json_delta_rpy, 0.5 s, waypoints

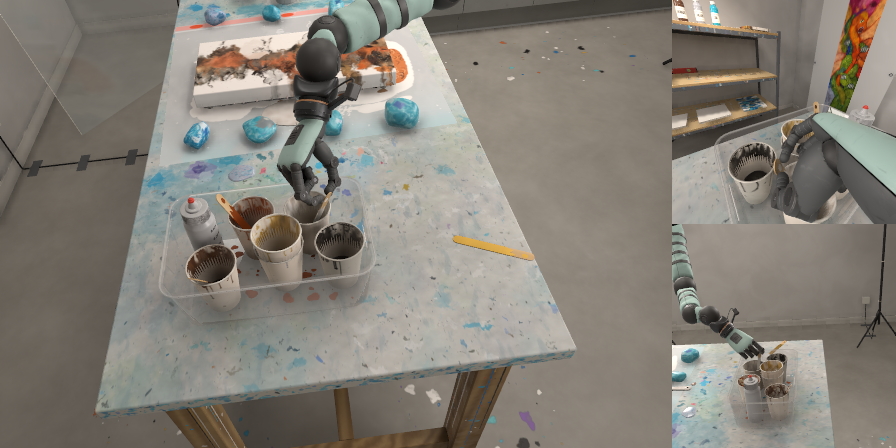R 677 -1 1018, 8 54 -84, 100 -5 6, 5, tips 15 31 109, 22 58 109, 5 45 63, -12 43 56, -28 40 51. Base. Camera 1082 447 1637, -46 -48 -75, -67 74 -6

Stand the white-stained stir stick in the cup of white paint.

{"arm": {"position": {"x": 1.0, "y": -1.7, "z": -11.6}, "rotation": {"roll": -0.1, "pitch": -0.2, "yaw": -0.2}, "grip": 0.00, "thumb": {"thumb_x": 1.4, "thumb_y": 5.6, "thumb_z": -2.6}, "index": {"index_x": 0.0, "index_y": -4.5, "index_z": -2.5}, "middle": {"middle_x": 0.0, "middle_y": 0.1, "middle_z": -0.2}, "ring": {"ring_x": 0.2, "ring_y": -0.4, "ring_z": 0.1}, "little": {"little_x": 0.0, "little_y": 0.0, "little_z": -0.6}}}
